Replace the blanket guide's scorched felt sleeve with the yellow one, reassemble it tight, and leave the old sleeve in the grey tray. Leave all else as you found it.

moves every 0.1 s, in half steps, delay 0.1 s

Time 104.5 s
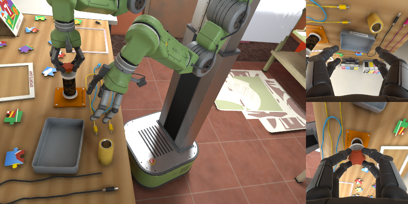C543 R447638425500600500409500458022t518481648i518519647m482518647r482481648e496589484 L482628373459591489527500404088t518552647i518448647m482448647r482552647e560608424

R499498502500388500500t500514492i500478489m500481490r500521489
R501494502500384500500t500516492i500477489m500479490r500523489
R501494502500384500500t500518492i500475488m500477489r500525488
R501494502499384502500t500519491i500472486m500474487r500528486
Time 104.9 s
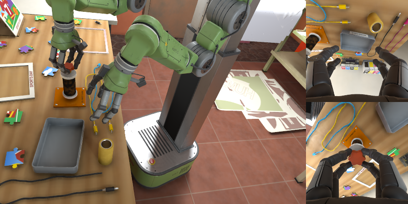C543 R447638425500600500466500406019t518482645i518518646m482516645r482483646e496588484 L482628373459591489527500404088t518552647i518448647m482448647r482552647e560608424

R501492504499382502500e500480500 Le498502499
R501492504500382500500
R501492504500384500500r500527486
R501492504500384500500
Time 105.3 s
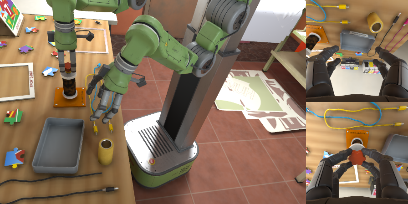C543 R447638425500600500548500412019t519483645i518518646m482516645r482483646e496585485 L482628373459591489527500404088t518552647i518448647m482448647r482552647e560608424

R501492504501384502500
R501492504499384502500
R501492504500384500500
R501492504500384500500
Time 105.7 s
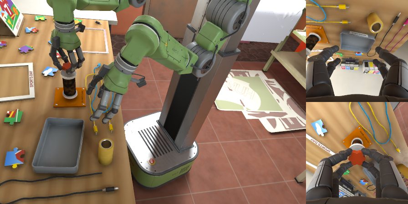C543 R447638425500600500597500476019t519483645i518518646m482516645r482483646e496583485 L482628373459591489527500404088t518552647i518448647m482448647r482552647e560608424

R498492506499382502500
R498490506499382502500
R498490506499384502500
R498490506499384502500
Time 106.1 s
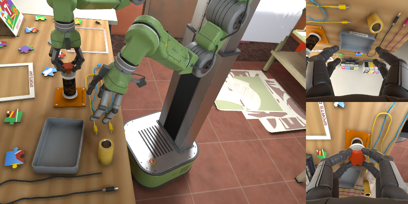C543 R448638425500600500576500565019t519483645i518518646m482516645r482483646e497580485 L482628373459591489527500404088t518552647i518448647m482448647r482552647e560608424

R498490506500384500500
R499490504500384500500
R497490503499384502500e497474497 Le497500497
R497490503499382502500
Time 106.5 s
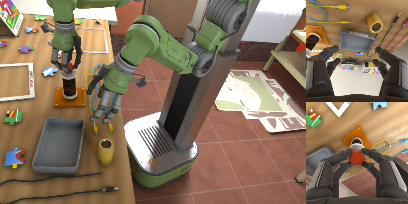C543 R448638425501600500514500599019t519483645i518518646m482516645r482483646e497577485 L482628373459591489527500404088t518552647i518448647m482448647r482552647e560608424

R497490503499382502500
R497490503500384500500
R497490503498384499500i501471485m501475487r501527486
R497490503498384499500
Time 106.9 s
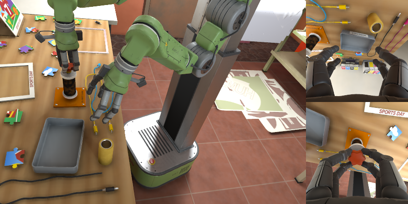C543 R448638425500600501436500576019t519483645i518518646m482516645r482483646e497573485 L482628373459591489527500404088t518552647i518448647m482448647r482552647e560608424

R498488501499384502500
R499488502499392502500
R499488502500428500500
R499488502498472499500
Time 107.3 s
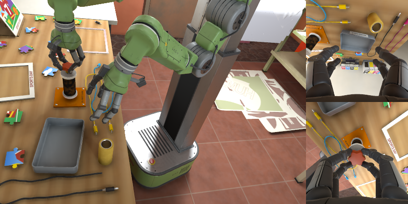C543 R447638425500600500400500509019t519482645i518517646m482516645r482483646e497570485 L482628373459591489527500404088t518552647i518448647m482448647r482552647e560608424

hold
hold
R499492502t499514494i501478490m501481491r501521490
R499494502t500505498i500492497m500493497r500508497
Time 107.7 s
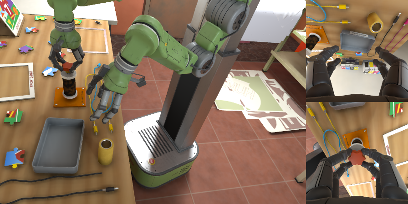C543 R447638425500600500400500503019t519482645i518517646m482516645r482483646e497570486 L482628373459591489527500404088t518552647i518448647m482448647r482552647e560608424

Rt500499500i500501500m500501500r500499500
Rm500501500
Rt500499500i500502500m500502500r500499500
R501496502500508500500t500499500i500502500m500502500r500499500
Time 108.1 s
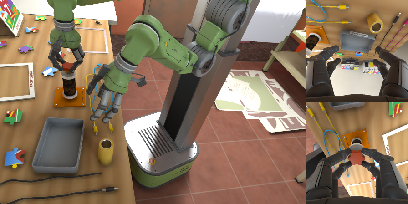C543 R447637425500600500400500503024t519479646i518519646m482518646r482480646e496570485 L482628373459591489527500404088t518552647i518448647m482448647r482552647e560608424

R501498502500546500500t500495500i500506500m500507500r500495500
R503500503500586500500t500493500i500507501m500508501r500493500
R503500503500608500500t500493500m500507501r500493500
R503500503500614500500t500498500i500504500r500496500
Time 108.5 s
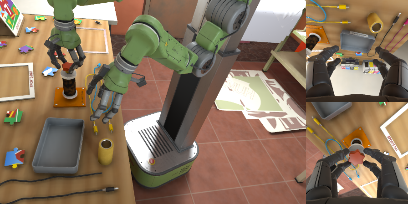C543 R447637425499600500414500551037t519472646i518526647m482525646r482473646e497572485 L482628373459591489527500404088t518552647i518448647m482448647r482552647e560608424

R501500502500616500500i500502500m500502500r500499500
R501500502500614500500
R501498502500614500500m500501500e497508497
R501498502498614499500
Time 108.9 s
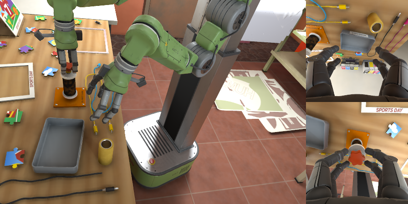C543 R447637425500600500480500598039t519472646i518527647m482527646r482472646e497575485 L482628373459591489527500404088t518552647i518448647m482448647r482552647e560608424

R501500502498614499500
R501500504500616500500
R501498502500614500500
R501498502500614500500
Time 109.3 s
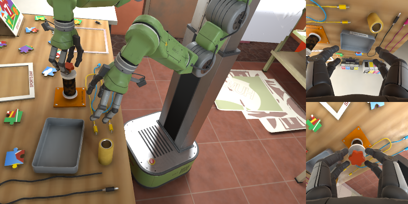C543 R447637425500600500566500575039t519472646i518527647m482527646r482472646e496579485 L482628373459591489527500404088t518552647i518448647m482448647r482552647e560608424

R501498502500614500500
R501498502500614500500
R501498502500614500500
R501498502500614500500
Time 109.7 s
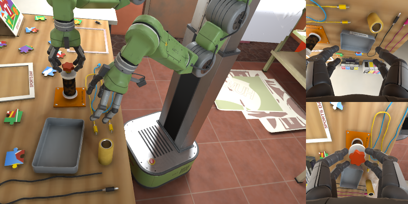C543 R447637425500600500600500502039t519472646i518527647m482527646r482472646e496582485 L482628373459591489527500404088t518552647i518448647m482448647r482552647e560608424

R501498502500616500500
R501498502500614500500
R501500502500614500500
R501500502500614500500
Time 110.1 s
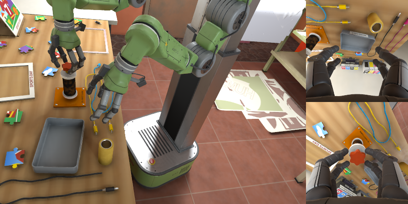C543 R447637425500600500570500428039t519472646i518527647m482527646r482472646e496584485 L482628373459591489527500404088t518552647i518448647m482448647r482552647e560608424

R501498502498614501500
R501498502498614501500
R501500502500614500500
R501498502500614500500
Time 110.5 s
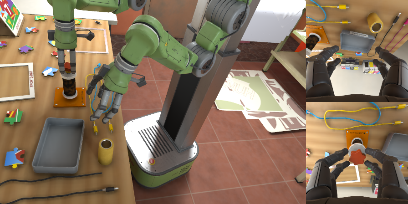C543 R447637425499600500506500400039t519472646i518527647m482527646r482472646e496587485 L482628373459591489527500404088t518552647i518448647m482448647r482552647e560608424

R501498502500616500500
R501498502500614500500
R499498502498614499500
R501498502498606499500
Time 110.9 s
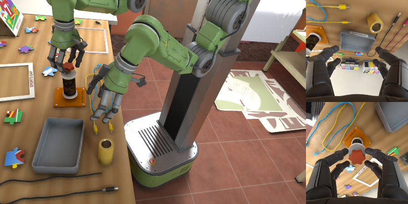C543 R447637425500600500431500428039t519472646i518527647m482527646r482472646e496589484 L482628373459591489527500404088t518552647i518448647m482448647r482552647e560608424

R501498502500570500500
R501498502500528500500
hold
hold
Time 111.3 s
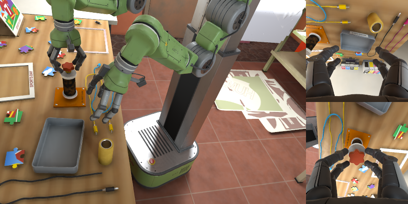C543 R447637425500600500412500453039t519472646i518527647m482527646r482472646e495590484 L482628373459591489527500404088t518552647i518448647m482448647r482552647e560608424

R501498502499502502500t500502500i500497500m500498500r500503500
R499500502t500507500i500492500m500492500r500508500
R501500502500502500500t500511500i500488500m500489500r500512500
R501498502500494500500t500511500i500488500m500489500r500512500
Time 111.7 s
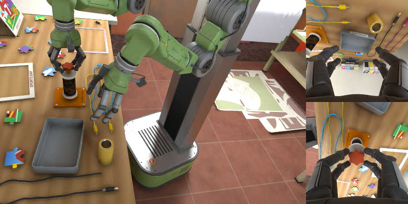C543 R447637425500600500411500454027t519478646i518521647m482521646r482479647e496590484 L482628373459591489527500404088t518552647i518448647m482448647r482552647e560608424

R501496502500456500500t500503500i500499500m500499500r500501500
R501498502500412500500t500506497i500488495m500491496r500510496e500484500 Le496500499
R499498502500390500500t499513494i500478490m500481491r500519491
R499496502500386500500t499517492i500473487m500476488r500525488
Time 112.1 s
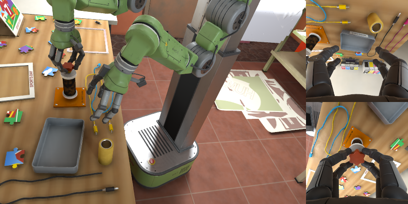C543 R447637425500600500445500416021t519481646i518518646m482517645r482484646e496588484 L482628373459591489527500404088t518552647i518448647m482448647r482552647e560608424

R501496504500386500500t499518492i500472486m500475488r500526487
R501494504500386500500t500519491i500472485m500474487r500526486
R501494504500386500500
R501494504500384500500m500475487
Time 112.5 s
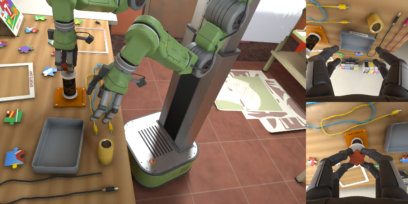C543 R447638425500600500524500403018t519483645i518517646m482515645r482486645e496586485 L482628373459591489527500404088t518552647i518448647m482448647r482552647e560608424

R501492504500384500500t499517492r500525487
R501492504500384500500
R501492504499384502500
R501492504499386502500
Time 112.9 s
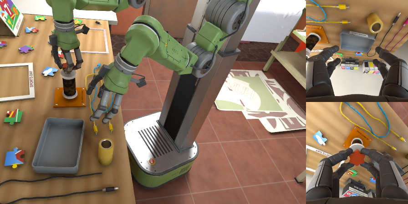C543 R447638425500600500588500452018t519483645i518517646m482515645r482486645e496584485 L482628373459591489527500404088t518552647i518448647m482448647r482552647e560609424

R499492504500386500500
R499492504500384500500
R498492506499384502500
R498492506499386502500
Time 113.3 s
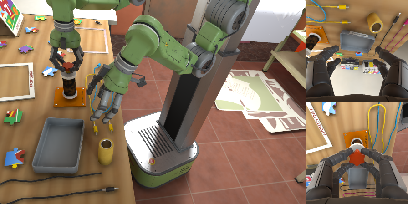C543 R448638425500600500591500541018t519483645i518517645m482515645r482485645e496581485 L482628373459591489527500404088t518552647i518448647m482448647r482552647e560608424

R498492506499386502500
R498490506500384500500e497474497 Le499500498
R497490503500384500500e497474497
R497490503499386502500e497476497 Le498498499
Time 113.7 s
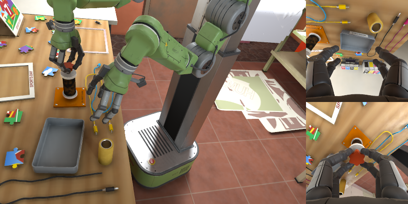C543 R448637425501600500532499595018t519483645i518517645m482515645r482485645e496578485 L482628373459591489527500404088t518552647i518448647m482448647r482552647e560608424

R497490503499386502500
R497490503499384502500
R499496504500386500500
R499498504500386500500
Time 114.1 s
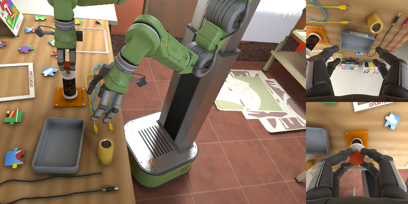C543 R447636425500600500452500588018t519483645i518517645m482515644r482485645e497574485 L482628373459591489527500404088t518552647i518448647m482448647r482552647e560608424

R499498502500386500500
R499498502500384500500
R501498502500384500500
R501498504500392500500
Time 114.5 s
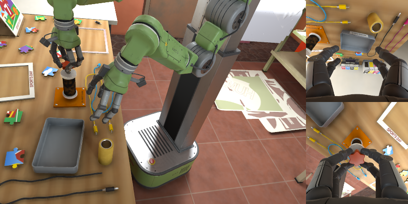C543 R447636425500600500406500534018t519483645i518517645m482515644r482485645e496571485 L482628373459591489527500404088t518552647i518448647m482448647r482552647e560608424

R501498502500432500500
R501498502500472500500
Rt499515493i500476488m500479490r500522489
Rt499511496i500481492m500484494r500516493
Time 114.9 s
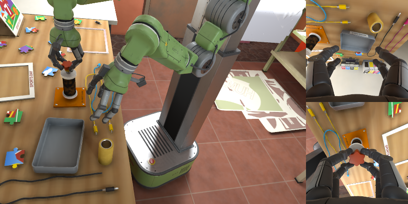C543 R447636425500600500400500503018t519482645i518517645m482515644r482485645e496569485 L482628373459591489527500404088t518552647i518448647m482448647r482552647e560608424

R501496502m500484493
R501488502
R501480502
R501468502
R498460506499502502500 L498498506
